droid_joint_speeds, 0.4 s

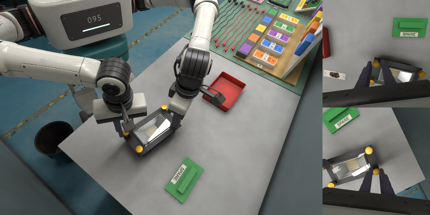R joints 117 16 -112 78 -61 83 74, 506 -72 73, 0 0 -100, -31 -95 0, 21. L joints 113 15 -110 66 -65 87 77, 554 101 73, 0 0 -100, 51 -86 0, 30. Torso joints 202. Base. Camera 762 -142 613, -43 34 -84, 53 85 7

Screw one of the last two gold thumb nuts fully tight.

[0.20, -0.10, -0.32, 0.00, 0.29, -0.19, 2.11, 1.00, 0.16, -0.06, -0.31, 0.01, 0.26, -0.16, 2.15, 0.76, 0.000, 0.000, 0.000, 0.000]
